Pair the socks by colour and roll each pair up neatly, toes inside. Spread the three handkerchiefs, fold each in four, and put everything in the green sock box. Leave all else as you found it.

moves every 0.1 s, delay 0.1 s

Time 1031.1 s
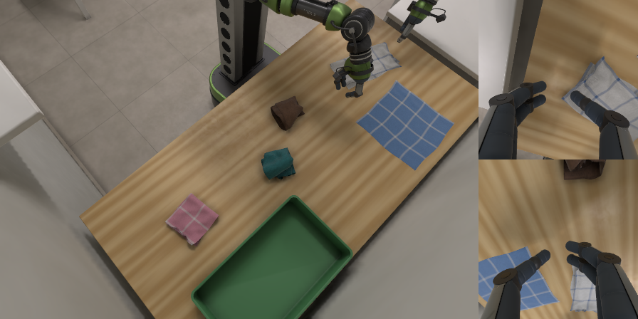C571 R590715389501600500452500588024t500479645i512520647m488520647e511664455 L662726460502600503448504415037t500527645i512474647m488474647e601661525

R460492480
R466494483
R474496486500501500500
R484497492
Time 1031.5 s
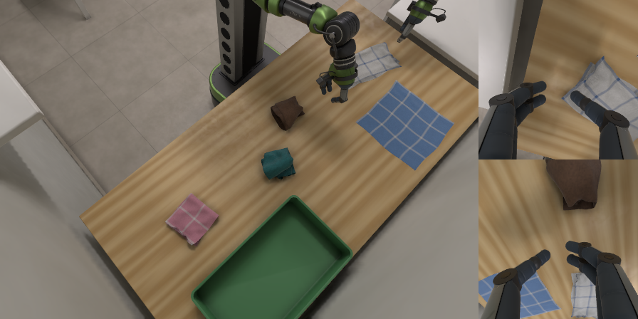C571 R578713383500600500453500589024t500479645i512520647m488520647e507664458 L662726460502600503448504415037t500527645i512474647m488474647e601661525

hold
hold
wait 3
R500500501
hold
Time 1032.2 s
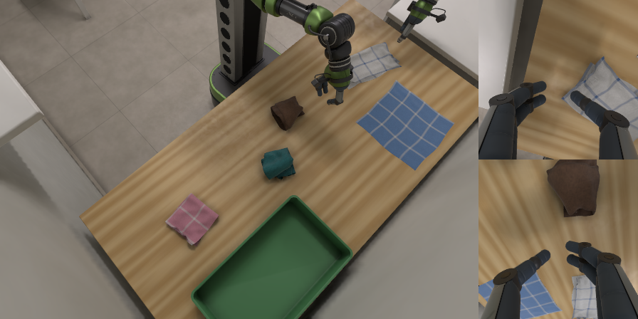C571 R576713382500600500454500589024t500479645i512520647m488520647e507664458 L662726460502600503448504415037t500527645i512474647m488474647e601661524

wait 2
L497500497500503500500t500503500i500497500m500497500
L494500494499506500500
L490500489499510500500i500498500
L488501486499513501500
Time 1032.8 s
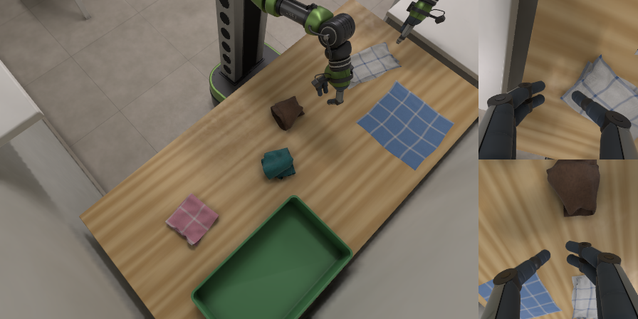C571 R576713382500600500454500589024t500479645i512520647m488520647e507664458 L660726458502600503443503418042t500530645i512471647m488471647e601661524

L487502484499515501500
L487503484499516501500
L487504485499517501500
L488506487499517501500
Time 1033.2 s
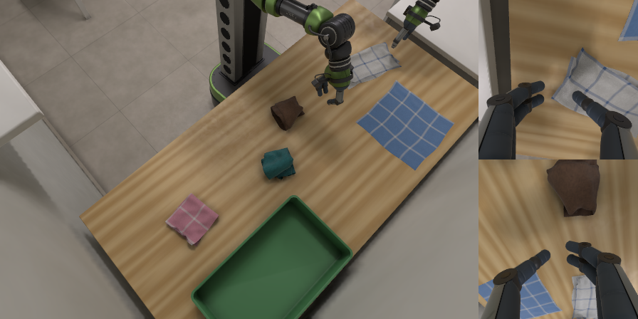C571 R576713382500600500454500589024t500479645i512520647m488520647e507664458 L656727452501600502429502430042t500530645i512471647m488471647e603659520

L490507489499517501500
L492508491499517501500
L493510494499516501500
L494511496499515501500
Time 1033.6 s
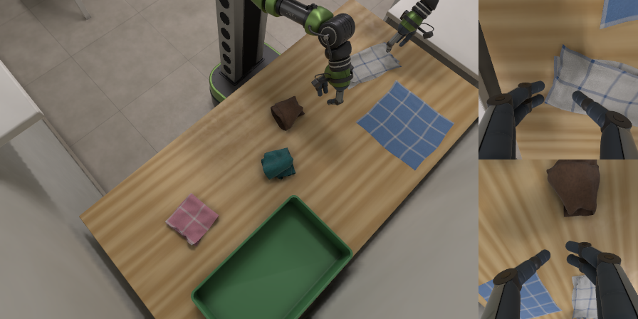C571 R576713382500600500454500589024t500479645i512520647m488520647e507664458 L653730449501600501418501443042t500530645i512471647m488471647e605658517

L496515498499510501500
L497517499
L498518500
L498516500
